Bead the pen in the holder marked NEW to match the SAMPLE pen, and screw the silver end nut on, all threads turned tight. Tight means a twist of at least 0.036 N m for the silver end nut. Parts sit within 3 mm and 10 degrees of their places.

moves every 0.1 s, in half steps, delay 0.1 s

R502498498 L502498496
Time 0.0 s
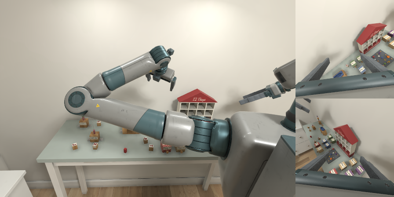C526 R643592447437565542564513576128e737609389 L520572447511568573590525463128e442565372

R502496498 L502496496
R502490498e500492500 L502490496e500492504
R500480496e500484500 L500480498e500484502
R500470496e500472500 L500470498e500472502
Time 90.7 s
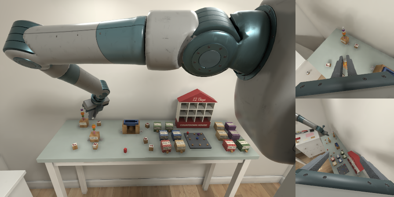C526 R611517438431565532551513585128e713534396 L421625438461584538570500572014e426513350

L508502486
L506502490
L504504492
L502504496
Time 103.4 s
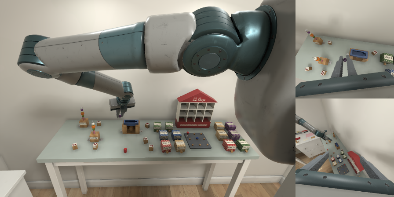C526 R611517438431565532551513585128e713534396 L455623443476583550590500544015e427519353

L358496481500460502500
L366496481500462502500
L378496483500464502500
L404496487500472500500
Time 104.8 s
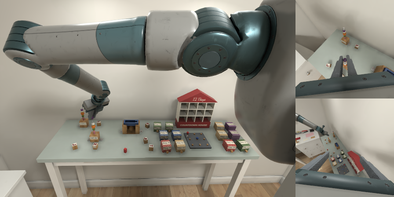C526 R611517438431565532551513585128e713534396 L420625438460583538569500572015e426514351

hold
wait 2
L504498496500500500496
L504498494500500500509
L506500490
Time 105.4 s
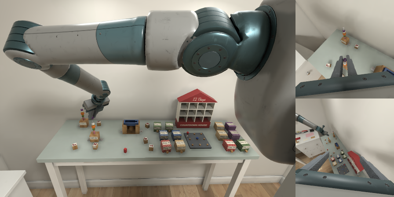C526 R611517438431565532551513585128e713534396 L420625438460583538569500572015e426514351

L506500486
L506502486
L504502488
L502504492
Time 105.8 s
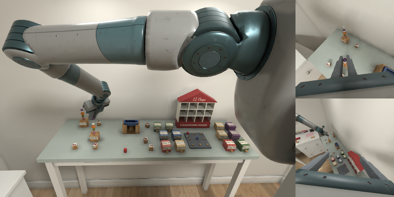C526 R611517438431565532551513585128e713534396 L421625437460583538569500572015e426513350

L502504494
L502504496
L502504498
L502504498
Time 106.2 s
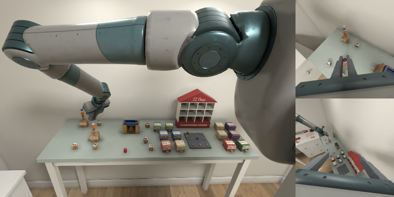C526 R611517438431565532551513585128e713534396 L421626436460583538569500572015e426514350

L502506498
L502508496
L502510496
L502510496
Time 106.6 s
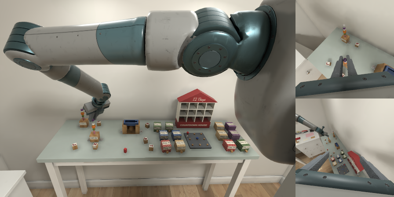C526 R611517438431565532551513585128e713534396 L421628436460583538569500572015e426515351

L500510498
L500510498
L502508498
L502506498
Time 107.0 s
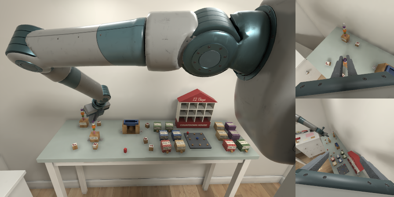C526 R611517438431565532551513585128e713534396 L421630436460583538569500572015e426516351

L502504498
hold
hold
hold
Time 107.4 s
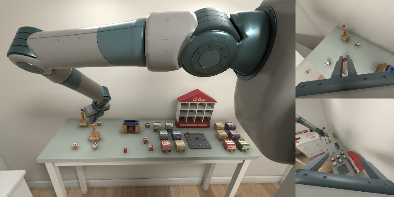C526 R611517438431565532551513585128e713534396 L421631436460583538569500572015e426517351

hold
L502496498502500498511
hold
hold
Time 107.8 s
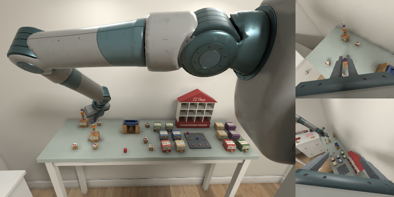C526 R611517438431565532551513585128e713534396 L421631436460583538569500572026e426517351

hold
L504494496
L516476488500498500500
L532458480500494500497
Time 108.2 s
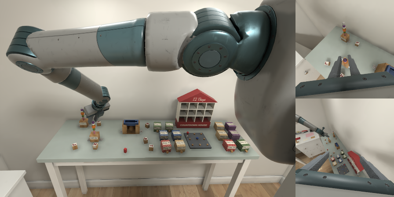C526 R611517438431565532551513585128e713534396 L421631436460583539569499572026e426516351

L560454480502484496500
L584464485504472492500
L600480495506460488500
L604492501506456486500
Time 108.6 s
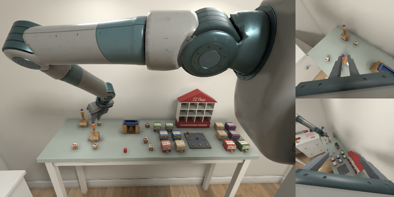C526 R611517438431565532551513585128e713534396 L431625433459584536561496579023e426516352

L602500503506454486500
L602502505506454486500
L604502503504452486500
L604500505506452486500
